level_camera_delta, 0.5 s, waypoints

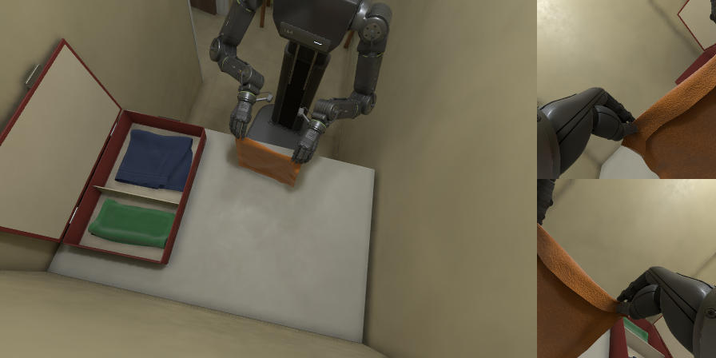R -11 847 479, -14 80 -59, -18 -61 -78, 0, tips 13 32 105, 19 45 106, 2 43 106, -11 38 102, -23 40 92. L 180 846 398, -29 80 -53, 38 60 70, 0, tips 14 -33 105, 18 -45 106, 3 -44 106, -11 -38 102, -23 -40 91. Base. Camera 1097, 9 93 35, 99 -10 0

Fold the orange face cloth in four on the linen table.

R488537471511500498500t505537477i496476487m503487493r500500500l500500500 L487537472510500494500t504464478i497524487m501511493 B500500500
